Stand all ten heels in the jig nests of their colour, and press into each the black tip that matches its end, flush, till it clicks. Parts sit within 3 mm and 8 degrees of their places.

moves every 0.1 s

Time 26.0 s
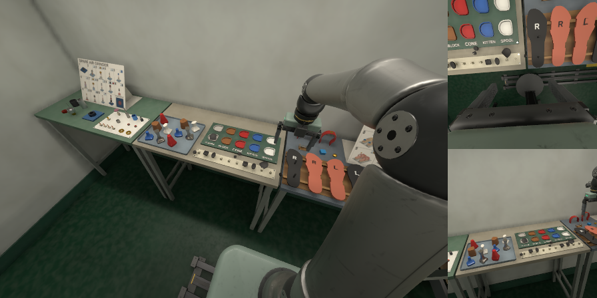C548 R565615354500600500594500466110e547524271

hold
B500504500
B500513500
B500526500
B500539501
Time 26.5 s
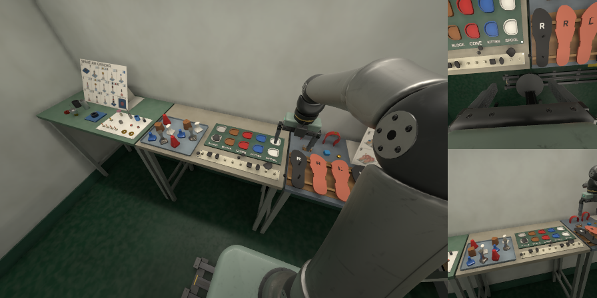C548 R565615354500600500594500466110e549524270

B500549501
B501556500
B501560500
B500561501
B500560501
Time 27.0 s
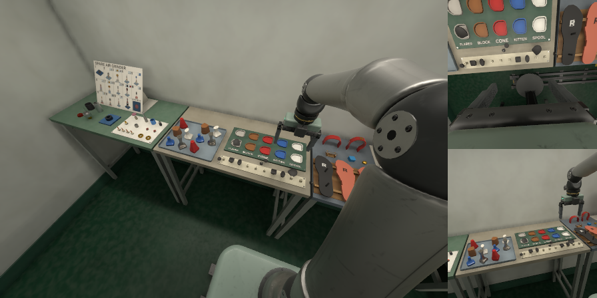C548 R566615354500600500594500466110e551524270

B500555501
B500548500
B501538500
B501527500
B500514500
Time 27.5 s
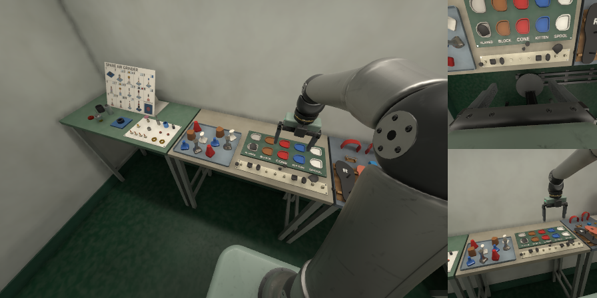C548 R566615354500600500594500466110e548524271

hold
hold
hold
hold
hold
hold
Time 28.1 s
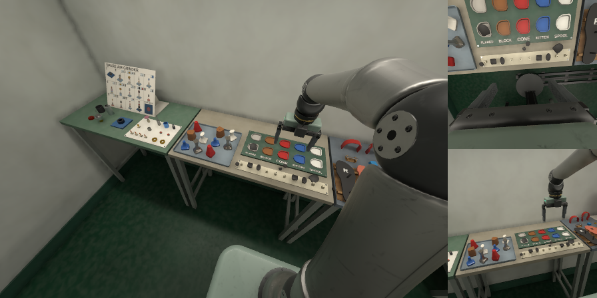C548 R565615354500600500594500466110e547524271

R496508508501498500460
R492517518502496500460
R487526528502495499460
R484531534503494499472
R482535537503493499500
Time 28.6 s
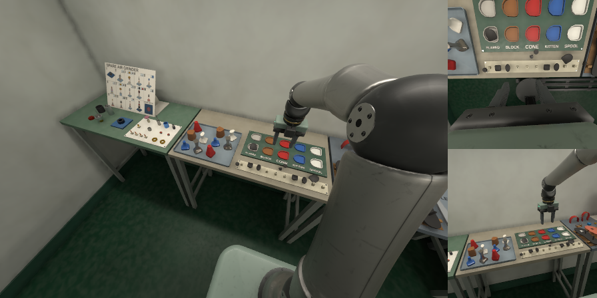C548 R560626365501600503596500473052e547528282

R483536538503493499500
R482536539504492499500
R482536539504492499500
R482536538504493499500
R482536538504493499500
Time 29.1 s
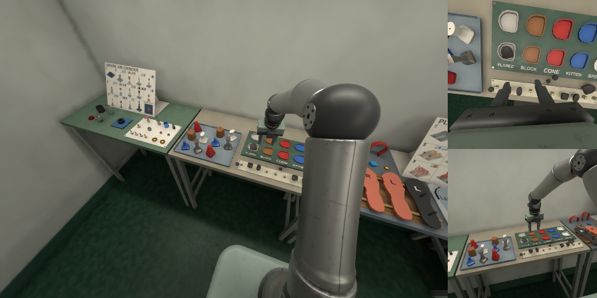C548 R551646386502600509599499487052e545541303

R483535537504493499500
R485532533504493499500
R489525525503494499500
R492518517502496499500
R496509509
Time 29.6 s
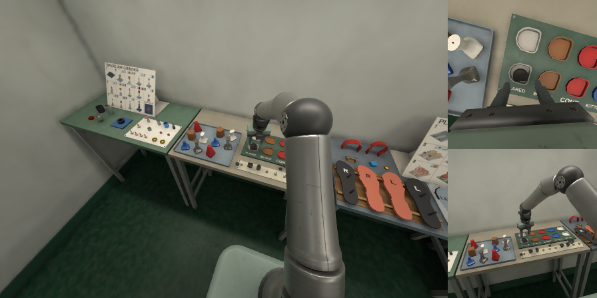C548 R544661402503599514600498498052e543556316

hold
hold
hold
R500500500
hold
R506499502
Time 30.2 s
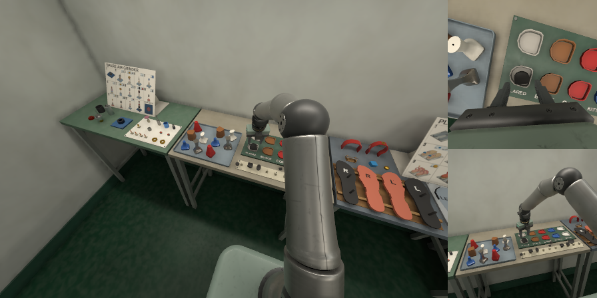C548 R544662403503599515600498498052e543556317

R516496506
R529494510
R539492514
R545492517
R546494517
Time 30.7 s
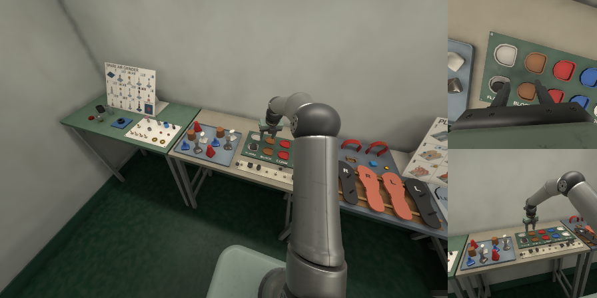C548 R563658409503599515600498498052e551560319

R539497514
R528501510
R516503506
R507502503
hold
